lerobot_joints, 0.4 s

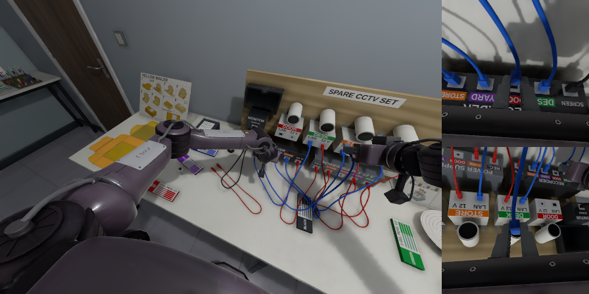R joints 68 67 -51 120 -65 -21 112, 574 -208 323, 72 26 -64, -34 94 0, 14. L joints 75 15 -95 69 -46 -40 129, 676 24 74, 64 -1 -77, 1 100 0, 14. Torso joints 748. Base. Head 24 46. Camera 130 31 660, 63 28 -72, 41 -91 0
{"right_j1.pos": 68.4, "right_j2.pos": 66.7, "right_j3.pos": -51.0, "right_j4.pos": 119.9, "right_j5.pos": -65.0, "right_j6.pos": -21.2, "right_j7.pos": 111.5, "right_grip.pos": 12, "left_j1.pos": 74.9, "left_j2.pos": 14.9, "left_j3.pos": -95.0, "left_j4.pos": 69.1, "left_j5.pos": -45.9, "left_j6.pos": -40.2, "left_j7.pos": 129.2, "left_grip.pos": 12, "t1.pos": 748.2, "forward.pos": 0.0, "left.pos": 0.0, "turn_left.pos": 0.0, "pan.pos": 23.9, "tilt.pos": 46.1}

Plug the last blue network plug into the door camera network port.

{"right_j1.pos": 68.4, "right_j2.pos": 66.7, "right_j3.pos": -51.0, "right_j4.pos": 119.9, "right_j5.pos": -65.0, "right_j6.pos": -21.2, "right_j7.pos": 111.6, "right_grip.pos": 0, "left_j1.pos": 75.0, "left_j2.pos": 13.1, "left_j3.pos": -94.5, "left_j4.pos": 64.8, "left_j5.pos": -45.8, "left_j6.pos": -38.2, "left_j7.pos": 127.2, "left_grip.pos": 0, "t1.pos": 748.2, "forward.pos": 0.0, "left.pos": 0.0, "turn_left.pos": 0.0, "pan.pos": 23.9, "tilt.pos": 46.1}
